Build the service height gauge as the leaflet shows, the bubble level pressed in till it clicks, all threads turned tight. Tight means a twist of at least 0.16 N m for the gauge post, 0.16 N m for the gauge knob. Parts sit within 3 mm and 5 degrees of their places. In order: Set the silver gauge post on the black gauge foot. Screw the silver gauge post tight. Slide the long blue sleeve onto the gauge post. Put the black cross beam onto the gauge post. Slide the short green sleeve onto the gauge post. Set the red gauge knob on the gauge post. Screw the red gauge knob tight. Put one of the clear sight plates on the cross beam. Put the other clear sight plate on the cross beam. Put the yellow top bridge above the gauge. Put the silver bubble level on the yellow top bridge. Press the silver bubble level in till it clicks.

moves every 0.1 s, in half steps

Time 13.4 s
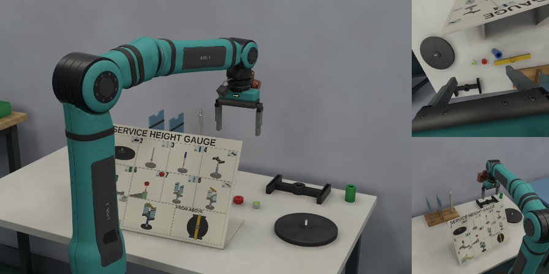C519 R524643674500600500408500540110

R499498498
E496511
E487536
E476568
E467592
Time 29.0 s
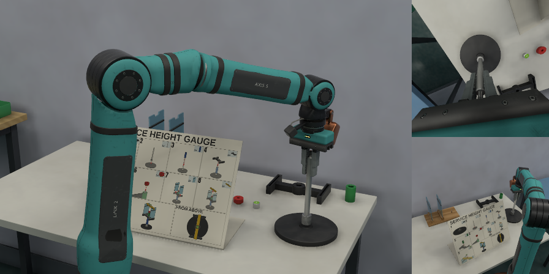C519 R571662640500600500429500570015

R497498500500634500500
R497498500500636500500
R497498501500636500500
R498498499500634500500
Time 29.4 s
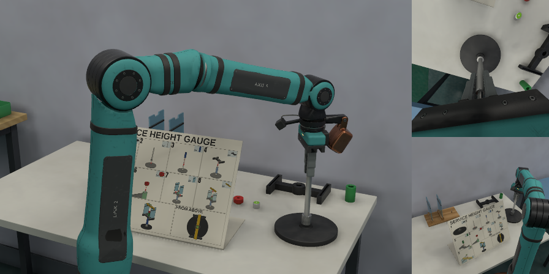C519 R571662640500600500501500600015

R498498500500634500500
R498498500500634500500
R497498499500634500500
R497498499500634500500
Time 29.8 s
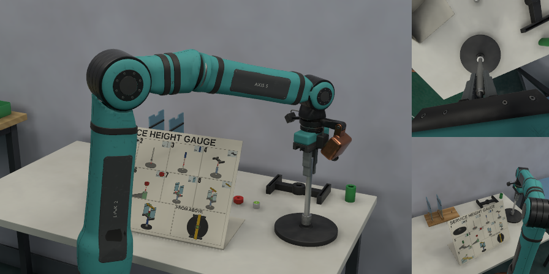C519 R571662640500600500573500569015

R499498498500634500500
R498498499500634500500
R498498499500634500500
R498498499500634500500
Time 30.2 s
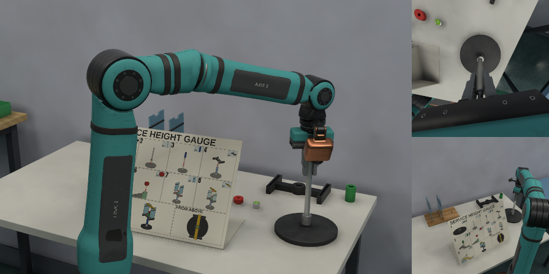C519 R571662640500600500600500496015

R498498498500626500500
R498498498500590500500
hold
R497498499500514500500
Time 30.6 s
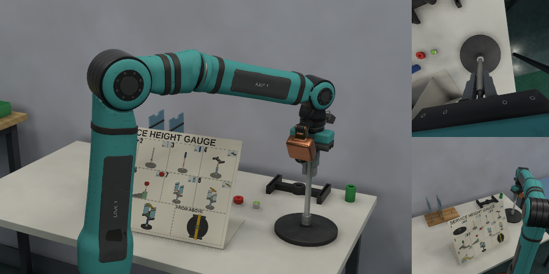C519 R572662640500600500586500449015

hold
hold
R497500499500500500513
hold
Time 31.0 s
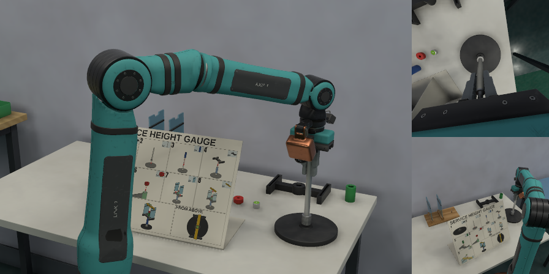C519 R572662640500600500586500448026

hold
hold
R497496499500492500500
R497496499500456500500
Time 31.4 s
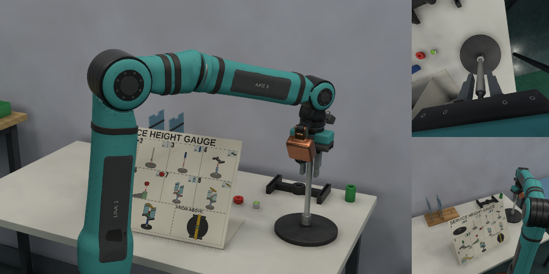C519 R571662640500600500587500450028

R497496499500412500500
R497496499502380499500
R497498499502368499500
R496498499500368500500
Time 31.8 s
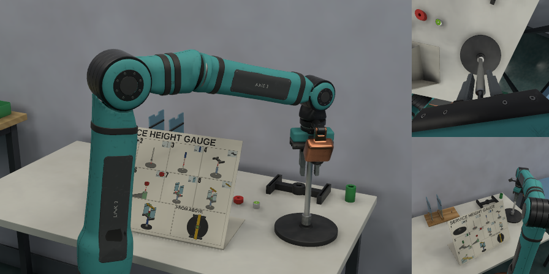C519 R571662640500600500599500516028

R496498498500366500500
R498496499500366500500
R498496499501366498500
R498496499501368498500
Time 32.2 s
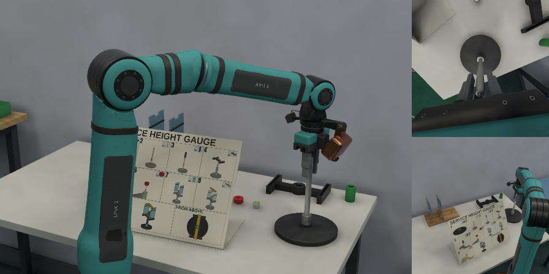C519 R571662640500600500557500582028

R496498498502368499500
R497498499500366500500
R497498499500366500500
R498496500500366500500
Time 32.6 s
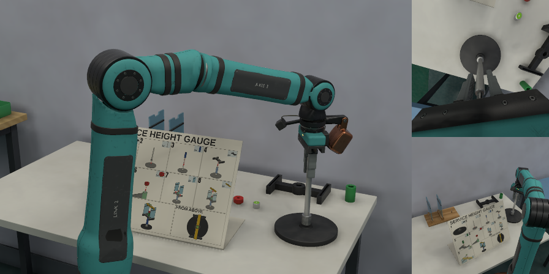C519 R571662640500600500481500598028

R498496498500368500500
R498496499500368500500
R498498499501368498500
R498498499503366500500
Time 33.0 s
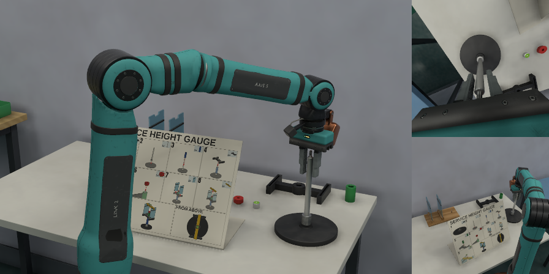C519 R571662640500600499417500556028

R497498497501366502500
R497498499500366500500
R498498501500366500500
R498496500500366500500
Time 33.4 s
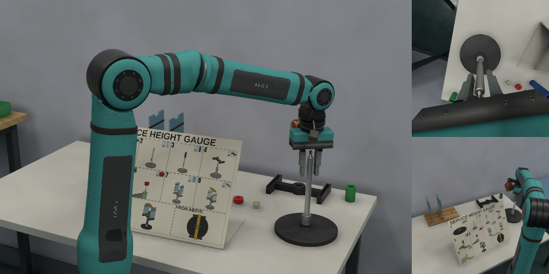C519 R571662640500600500402500479028

R498496498500368500500
R498498499500368500500
R497498498500368500500
R497498500500366500500
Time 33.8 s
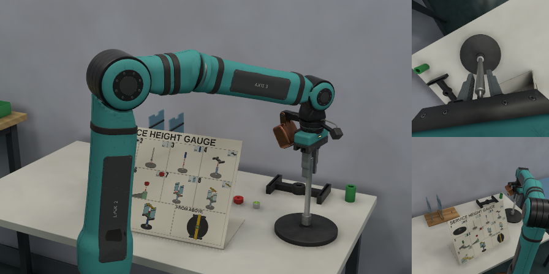C519 R571662640500600500446500416028

R497496500500374500500
R497496499500410500500
hold
R498498498
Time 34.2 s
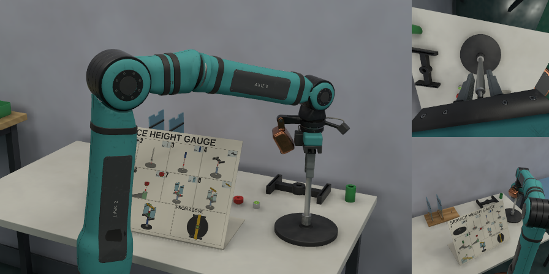C519 R571662640500600500493500400028

hold
hold
R498498500500500500472
hold
hold
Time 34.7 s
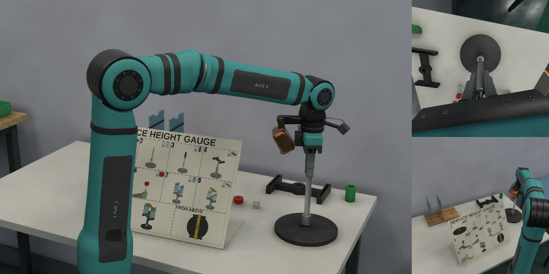C519 R571662640500600500493500400016

hold
R498496500500524500500
R498496500500566500500
R498498500500606500500
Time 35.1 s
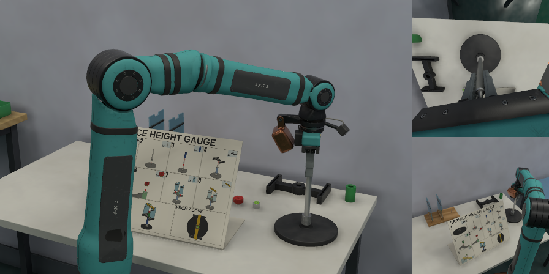C519 R571662640500600500472500404015

R498498498500628500500
R497498499500634500500
R497498499500634500500
R497498500500634500500
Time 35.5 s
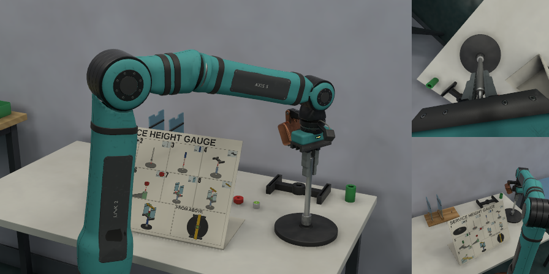C519 R571662640500600500412500452015

R497498498500632500500
R496498498500632500500
R496498497500632500500
R496498498500634500500
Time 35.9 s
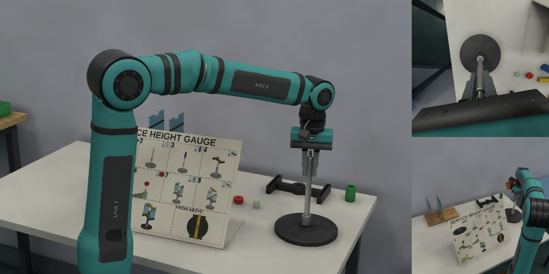C519 R572662640500600500404500529015

R496498499500634500500
R496498500500634500500
R496498498500634500500
R496498499500634500500
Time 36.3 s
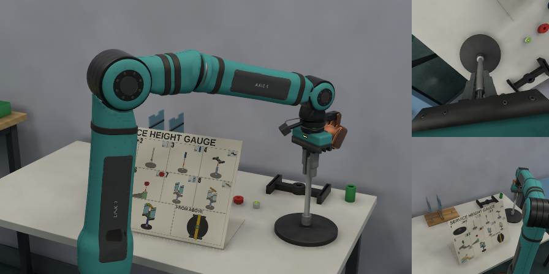C519 R572662640500600500454500589015

R496498499500634500500
R496498500500632500500
R496498499500632500500
R496498500500632500500
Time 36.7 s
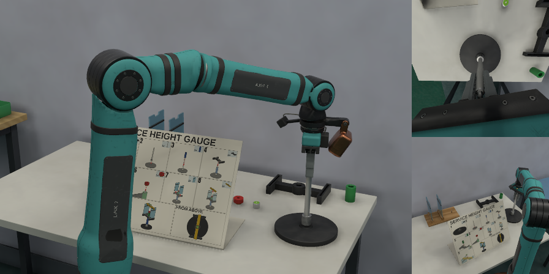C519 R572662640500600500531500595015

R496498499500634500500
R496498500500634500500
R496498501500634500500
R496498502500634500500
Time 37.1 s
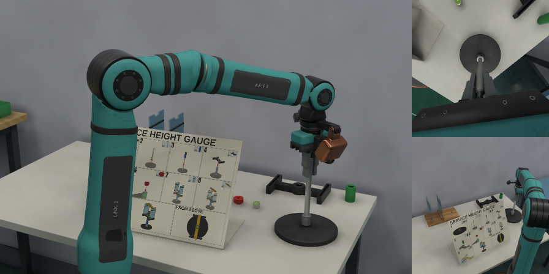C519 R572662640500600500590500544015

R496498500500634500500
R496498500500634500500
R496498501500632500500
R496498502500608500500
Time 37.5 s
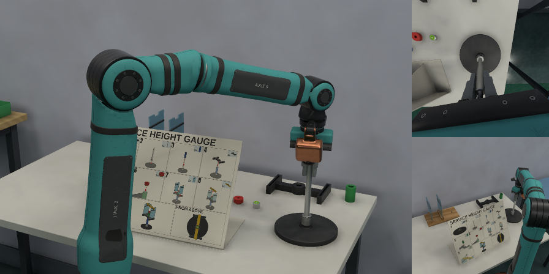C519 R571662640500600500594500466015

R496498501500566500500
R498498501500528500500
hold
hold
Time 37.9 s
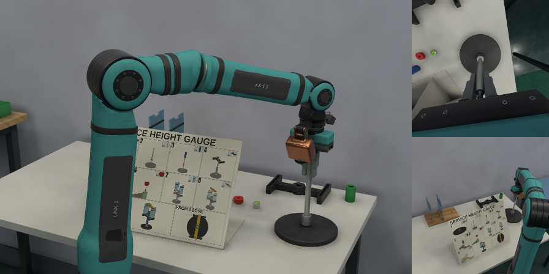C519 R571662640500600500585500448015

hold
R497498502500498500513
hold
hold
hold
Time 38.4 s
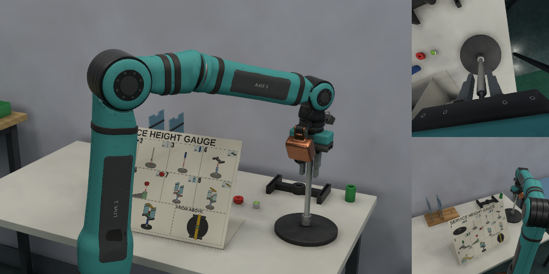C519 R571662640500600500586500449028

R498496497502476499500
R498496497500434500500
R499496498500394500500
R497498499500372500500
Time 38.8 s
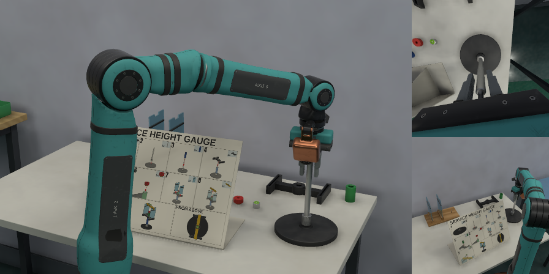C519 R571662640500600500597500477028

R498498500500368500500
R496498498500366500500
R498496500500366500500
R498496499500366500500
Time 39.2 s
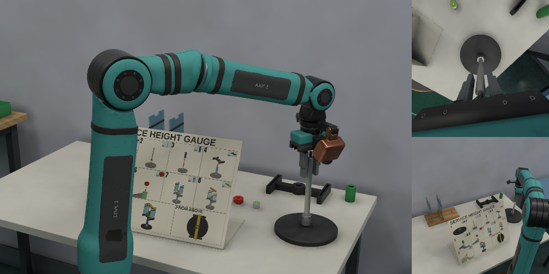C519 R571662640500600500585501553028

R498496499501368498500
R496498499501368499500
R496498498502368499500
R497498499500366500500
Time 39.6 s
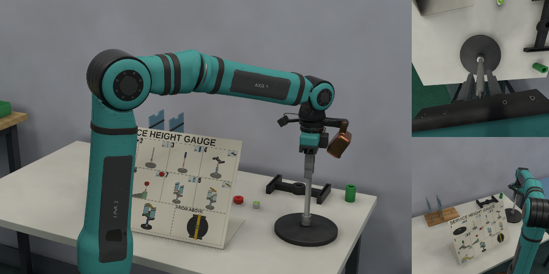C519 R571662640500600500521500598028

R500498498500366500500
R498496500500366500500
R498496500500368500500
R498496499500368500500
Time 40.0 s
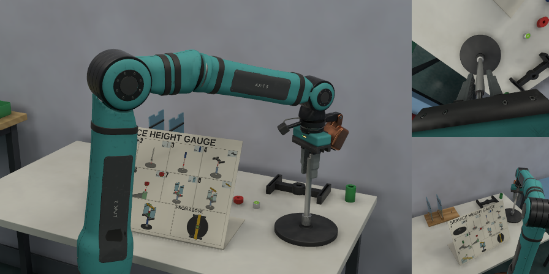C519 R571662640500600500445500583028

R498498499500366500500
R499498499501366501500
R497498499501366502500
R497496499500368500500
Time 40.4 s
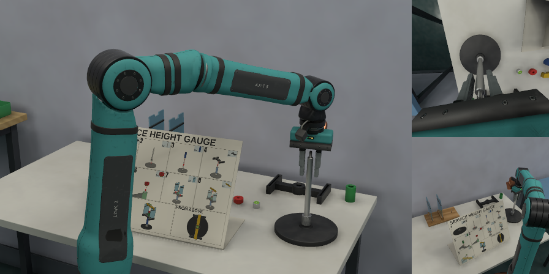C519 R571662640500600500402500519028

R498496498500368500500
R498496498500366500500
R498498500500366500500
R498498499500366500500
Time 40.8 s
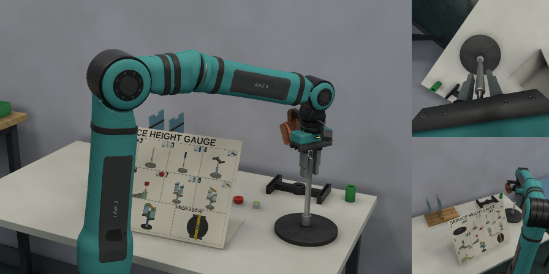C519 R571662640500600500418500443028

R497498500500368500500
R497498500500368500500
R497498499500390500500
R497498499500432500500
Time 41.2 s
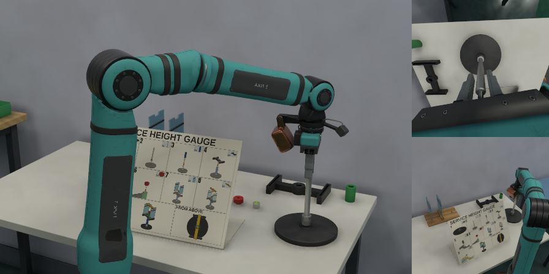C519 R571662640500600500481500402028

hold
hold
hold
R498496498500500500472
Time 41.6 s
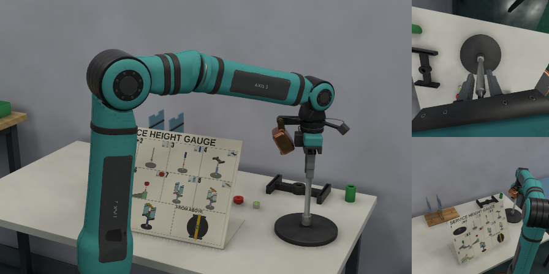C519 R571662640500600500493500400028

hold
hold
hold
R498498500500508500500
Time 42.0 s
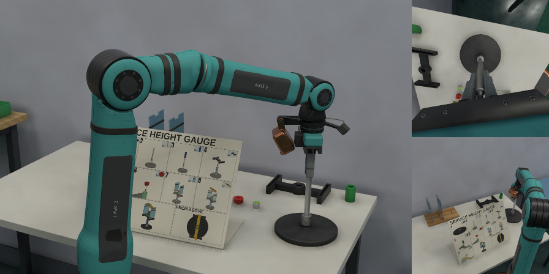C519 R571662640500600500494500400015

R498498500500544500500
R498498500500588500500
R498498500500620500500
R498498499500632500500
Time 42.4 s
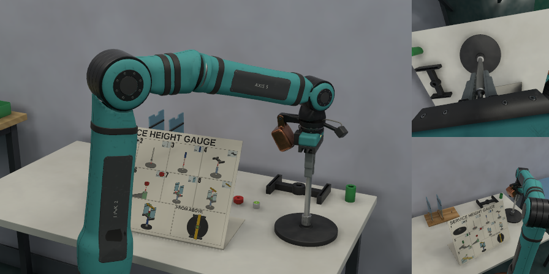C519 R571662640500600500455500411015

R497498499500632500500
R497498500500634500500
R498498499500634500500
R496498498500634500500
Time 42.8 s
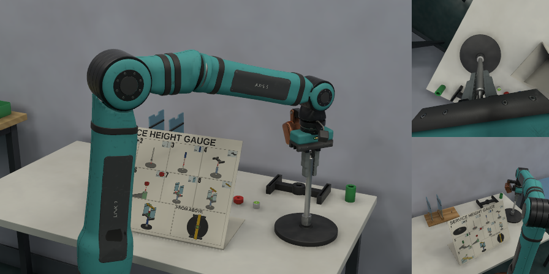C519 R571662640500600500405500470015

R496498499500632500500
R496498500500632500500
R496498498500634500500
R496498499500634500500
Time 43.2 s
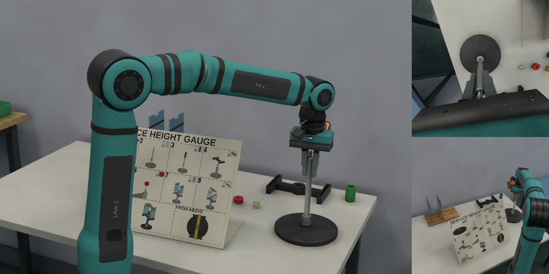C519 R572662640500600500412500547015

R497498499500634500500
R496498498500634500500
R496498499500634500500
R496498500500634500500
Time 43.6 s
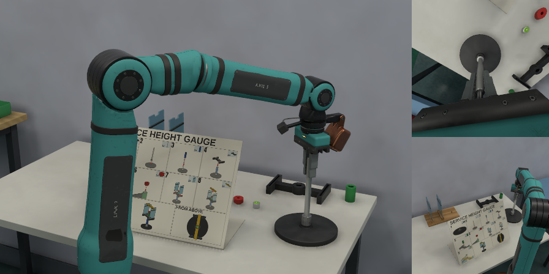C519 R572662640500600500473500596015

R496498499500632500500
R496498500500632500500
R496498500500632500500
R496498499500634500500
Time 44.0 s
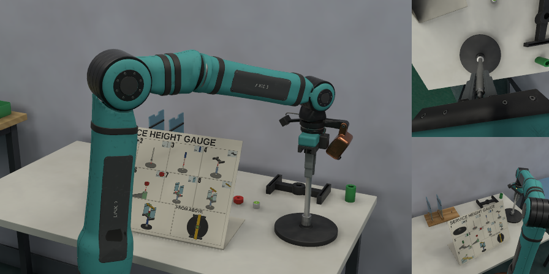C519 R572662640500600500549500587015

R496498500500634500500
R496498501500634500500
R497498500500634500500
R496498500500634500500
